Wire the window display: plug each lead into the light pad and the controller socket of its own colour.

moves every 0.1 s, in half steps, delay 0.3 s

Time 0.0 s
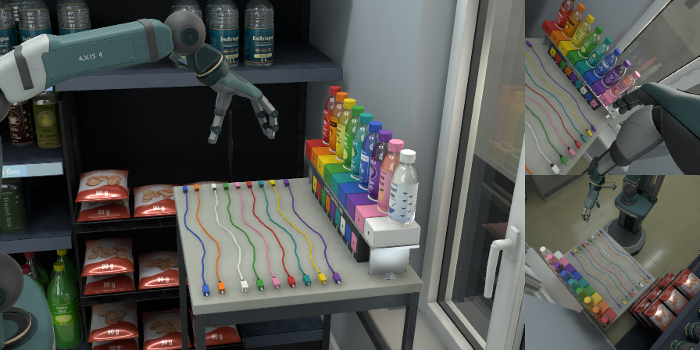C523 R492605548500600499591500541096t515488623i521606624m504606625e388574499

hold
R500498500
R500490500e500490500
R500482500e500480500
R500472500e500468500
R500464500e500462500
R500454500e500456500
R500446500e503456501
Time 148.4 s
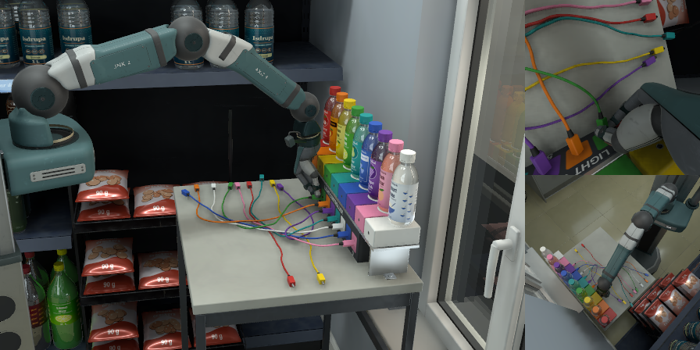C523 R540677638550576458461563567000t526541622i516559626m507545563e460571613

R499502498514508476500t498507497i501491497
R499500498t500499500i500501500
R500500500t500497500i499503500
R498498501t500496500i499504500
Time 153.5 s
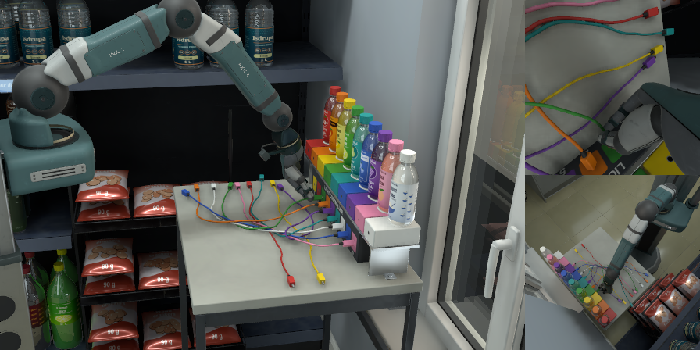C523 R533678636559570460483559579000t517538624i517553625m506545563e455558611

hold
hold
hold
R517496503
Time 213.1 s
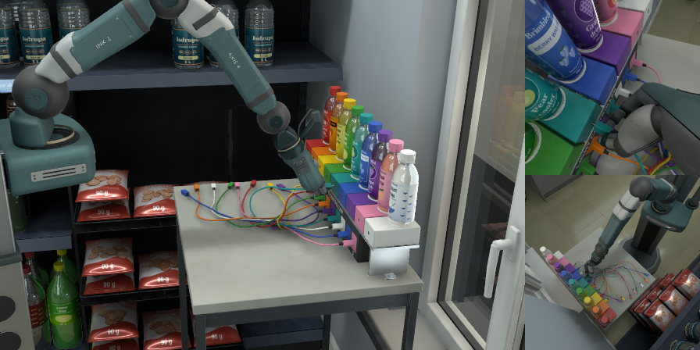C523 R540661615539564566528561426000t516536624i516558625m506545563e452544592

R511498506502506505500
R516498506503508507500
R518496507503510507500
R519494509503510507500
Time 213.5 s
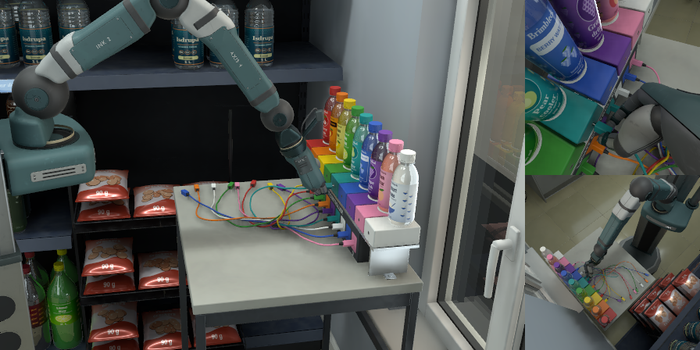C523 R540661615537565566525562425000t516536623i516558625m506545563e453545592

R519496509503510507500
R519496509502508505500
R518496512t505529486
hold
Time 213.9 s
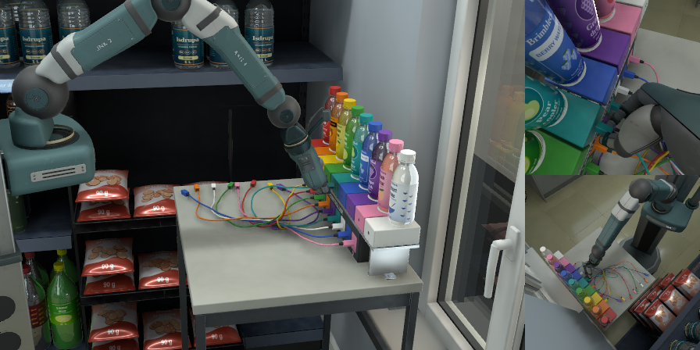C523 R542661615537566565516565425000t514537623i516558625m506545563e453546593

hold
hold
R505502502t504517493i503480492
R500504496t501503499i501496499
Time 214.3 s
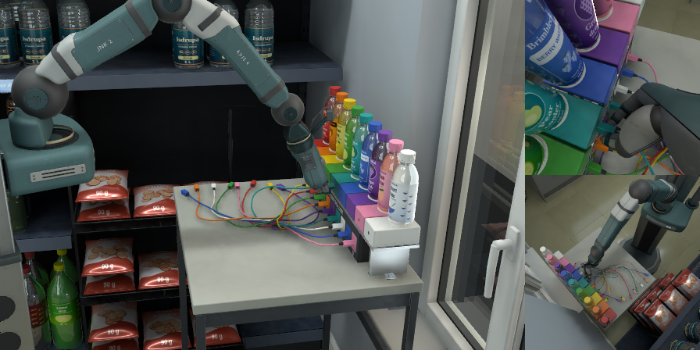C523 R542661616537567565512566425000t511539622i516560625m506545563e454547593

R498504496t500498500i500502500
R498502496500502500500t500497500i500504500
R491490484i500504500
R478476475
R457468486497492497500i499500500
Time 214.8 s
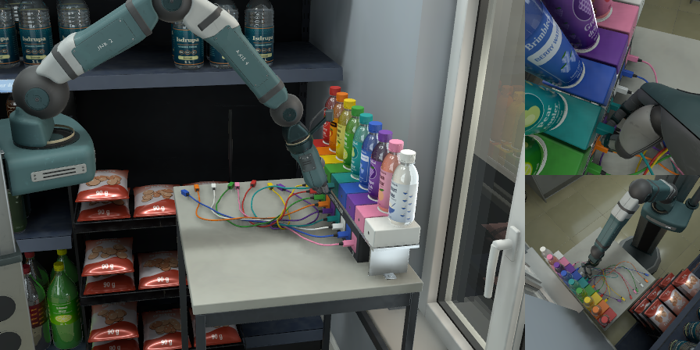C523 R542661615538566565513565425001t511537623i516561625m506545563e454546593

R440472507493480494500t501498500i500499500m500500502
R437480526490470491500t502496501i500499500
R444488536488464492500t503496501m500499507
R457494541488462492500t503497501m500499504
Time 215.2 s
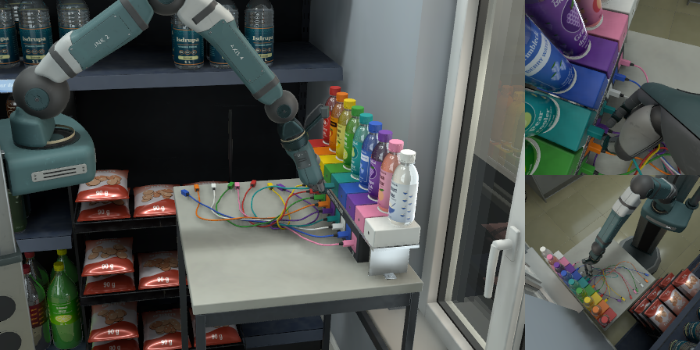C523 R539658612538567564512565425005t511534623i516564625m506545563e450541591

R469498544488462492500t502498501i499500500m500500507
R479502546488462492500m500500505
R481504546488462492500m500500505
R483504547487464490500
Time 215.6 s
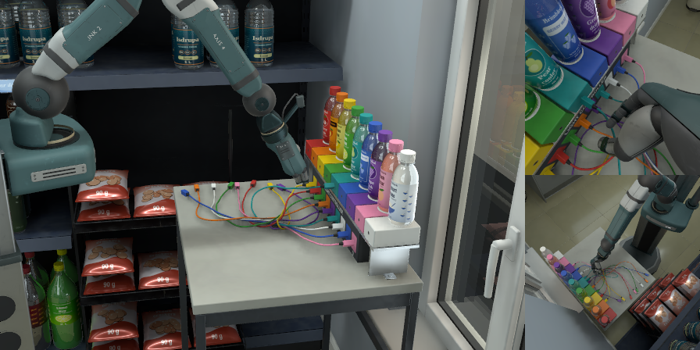C523 R527654617528569567532559426007t513531623i516564625m506544567e444534593

R485502546489464490500m500500502
R487502545487464490500
R489504544487462490500
R490504546486464489500
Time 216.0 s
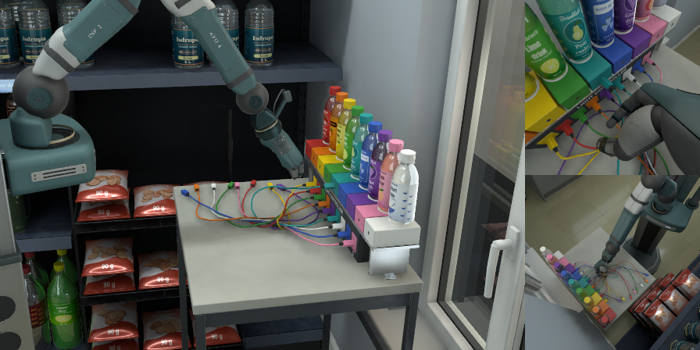C523 R522655626514574566554550432009t515530624i515564625m506543573e442534596

R490504546488464488500
R489504549486464489500
R491504548486464489500
R490506546486464489500
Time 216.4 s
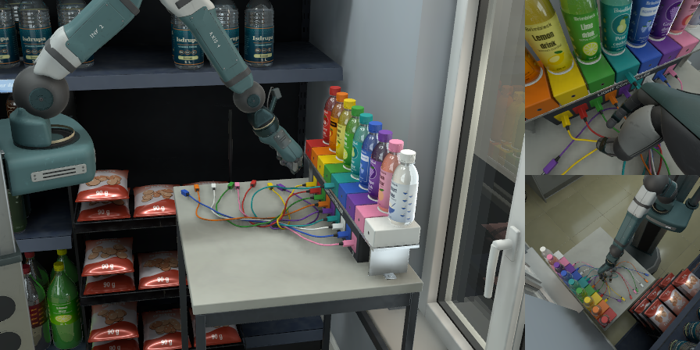C523 R519656636502580560576538447009t515530624i515564625m506543574e442535600

R490508546486464489500
R491510548488466488500
R491512548488466488500
R490514546488466488500
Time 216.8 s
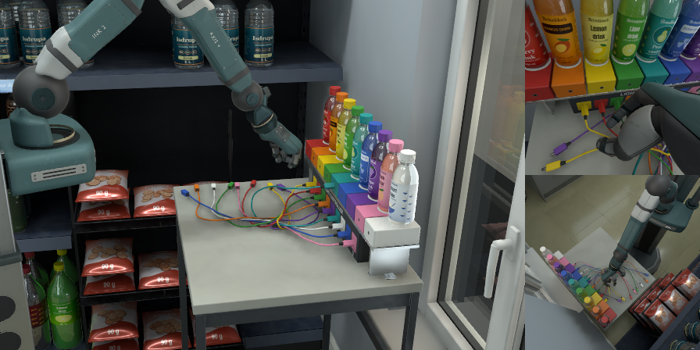C523 R516657645494586551590527466009t515530624i515564625m506543574e442536604

R493518543488468488500
R494522542488470488500
R498530540489472490500
R503548540491474489500
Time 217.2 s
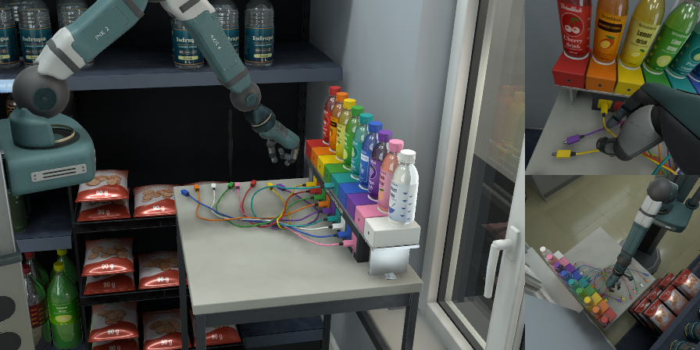C523 R514660653490591541598516487009t515530624i515564625m506543574e442539609

R509564540491476489500
R508562534491480491500
R507546525494484492500
R504524514
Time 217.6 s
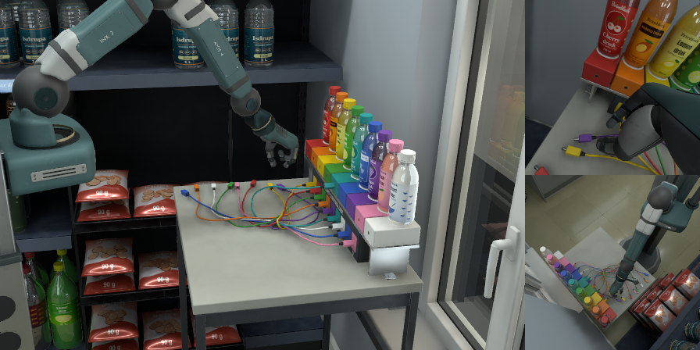C523 R514666661490594532599508506009t515530624i515564625m506543574e445545614

hold
hold
hold
R502518499503504501500
